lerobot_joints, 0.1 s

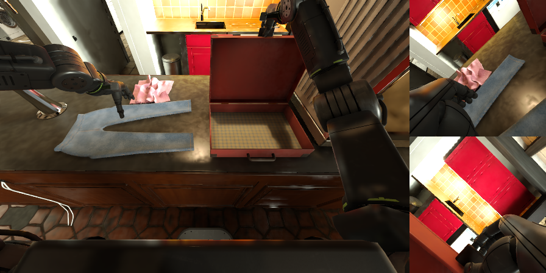R joints 87 22 -45 52 35 -57 20, 789 -232 384, 50 0 -87, 87 -1 50, 14, tips 12 25 105, 18 52 105, 3 52 105, -11 53 102, -23 54 91. L joints -27 130 22 118 83 -41 60, 514 279 234, 0 0 -100, -100 0 0, 81, tips 13 10 103, 18 -89 104, 3 -90 105, -11 -90 102, -24 -88 86. Torso joints 848. Base. Head 0 52. Camera 130 1 551, 61 0 -79, 0 -100 0
{"right_j1.pos": 86.9, "right_j2.pos": 22.2, "right_j3.pos": -44.7, "right_j4.pos": 52.2, "right_j5.pos": 35.4, "right_j6.pos": -57.2, "right_j7.pos": 20.3, "right_grip.pos": 17, "right_thumb_x.pos": 11.9, "right_thumb_y.pos": 25.2, "right_thumb_z.pos": 104.6, "right_index_x.pos": 18.0, "right_index_y.pos": 51.8, "right_index_z.pos": 104.9, "right_middle_x.pos": 3.0, "right_middle_y.pos": 51.7, "right_middle_z.pos": 105.0, "right_ring_x.pos": -10.6, "right_ring_y.pos": 52.8, "right_ring_z.pos": 102.2, "right_little_x.pos": -22.7, "right_little_y.pos": 54.1, "right_little_z.pos": 91.5, "left_j1.pos": -26.5, "left_j2.pos": 129.6, "left_j3.pos": 21.8, "left_j4.pos": 117.8, "left_j5.pos": 83.2, "left_j6.pos": -40.9, "left_j7.pos": 60.2, "left_grip.pos": 100, "left_thumb_x.pos": 12.6, "left_thumb_y.pos": 10.3, "left_thumb_z.pos": 103.3, "left_index_x.pos": 17.7, "left_index_y.pos": -89.0, "left_index_z.pos": 104.3, "left_middle_x.pos": 3.3, "left_middle_y.pos": -89.5, "left_middle_z.pos": 105.2, "left_ring_x.pos": -10.6, "left_ring_y.pos": -90.1, "left_ring_z.pos": 102.1, "left_little_x.pos": -23.7, "left_little_y.pos": -87.9, "left_little_z.pos": 85.7, "t1.pos": 847.9, "forward.pos": 0.0, "left.pos": 0.0, "turn_left.pos": 0.0, "pan.pos": 0.1, "tilt.pos": 51.9}

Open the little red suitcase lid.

{"right_j1.pos": 86.9, "right_j2.pos": 22.1, "right_j3.pos": -44.7, "right_j4.pos": 51.7, "right_j5.pos": 35.4, "right_j6.pos": -57.0, "right_j7.pos": 20.0, "right_grip.pos": 19, "right_thumb_x.pos": 11.0, "right_thumb_y.pos": 24.0, "right_thumb_z.pos": 104.6, "right_index_x.pos": 18.0, "right_index_y.pos": 51.9, "right_index_z.pos": 104.9, "right_middle_x.pos": 3.0, "right_middle_y.pos": 51.1, "right_middle_z.pos": 104.2, "right_ring_x.pos": -10.9, "right_ring_y.pos": 52.5, "right_ring_z.pos": 101.7, "right_little_x.pos": -22.9, "right_little_y.pos": 53.6, "right_little_z.pos": 91.4, "left_j1.pos": -26.6, "left_j2.pos": 129.7, "left_j3.pos": 21.8, "left_j4.pos": 117.8, "left_j5.pos": 83.2, "left_j6.pos": -40.8, "left_j7.pos": 60.2, "left_grip.pos": 100, "left_thumb_x.pos": 12.6, "left_thumb_y.pos": 10.3, "left_thumb_z.pos": 103.3, "left_index_x.pos": 17.7, "left_index_y.pos": -89.0, "left_index_z.pos": 104.3, "left_middle_x.pos": 3.3, "left_middle_y.pos": -89.5, "left_middle_z.pos": 105.3, "left_ring_x.pos": -10.6, "left_ring_y.pos": -90.1, "left_ring_z.pos": 102.1, "left_little_x.pos": -23.7, "left_little_y.pos": -87.9, "left_little_z.pos": 85.7, "t1.pos": 847.8, "forward.pos": -0.1, "left.pos": 0.0, "turn_left.pos": 0.0, "pan.pos": 0.1, "tilt.pos": 51.9}
